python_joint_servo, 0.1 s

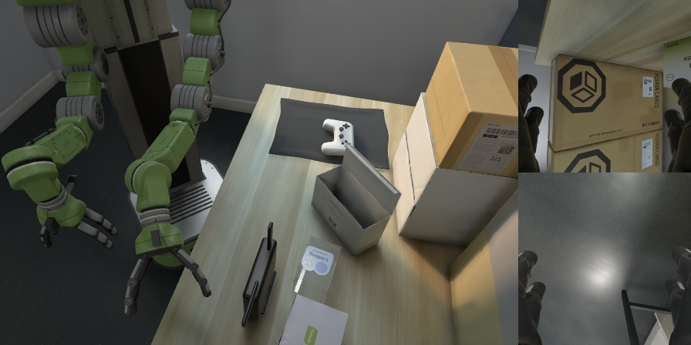R joints 23 -22 84 54 111 158 30, 445 -348 72, 0 1 -100, 52 85 0, 126, tips 18 -74 147, 18 74 147, -18 74 147, -18 -74 147. L joints -39 33 23 46 -17 -54 -41, 729 -215 134, 86 -23 -46, 25 97 0, 126, tips 18 74 147, 18 -74 147, -18 -74 147, -18 74 147. Torso joints 589. Camera 1058 -203 823, -58 34 -75, 50 87 0
right.servo_j([0.394, -0.376, 1.459, 0.950, 1.945, 2.759, 0.525])
right.gripper.move(0.126)
right.move_thumb(0.018, -0.074, 0.147)
right.move_index(0.018, 0.074, 0.147)
right.move_middle(-0.018, 0.074, 0.147)
right.move_ring(-0.018, -0.074, 0.147)
left.servo_j([-0.689, 0.584, 0.396, 0.805, -0.297, -0.937, -0.716])
left.gripper.move(0.126)
left.move_thumb(0.018, 0.074, 0.147)
left.move_index(0.018, -0.074, 0.147)
left.move_middle(-0.018, -0.074, 0.147)
left.move_ring(-0.018, 0.074, 0.147)
torso.move(0.589)

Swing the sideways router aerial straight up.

right.servo_j([0.393, -0.379, 1.488, 0.928, 1.932, 2.773, 0.512])
left.servo_j([-0.688, 0.585, 0.404, 0.814, -0.283, -0.954, -0.725])
torso.move(0.563)
